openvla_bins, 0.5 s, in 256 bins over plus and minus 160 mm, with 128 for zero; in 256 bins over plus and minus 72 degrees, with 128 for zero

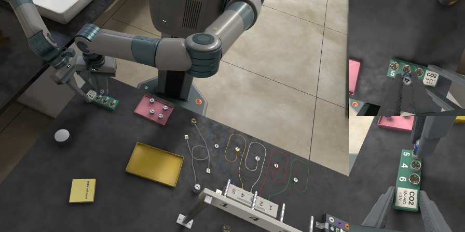R -349 -91 1013, 46 64 61, -38 77 -52, 49. L -282 -96 937, -11 52 85, -99 -5 -11, 18. Base. Camera 874, 12 -52 -85

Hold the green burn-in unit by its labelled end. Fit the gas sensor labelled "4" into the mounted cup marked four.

128 128 128 128 128 128 78 128 130 132 128 128 128 1 128 128 128
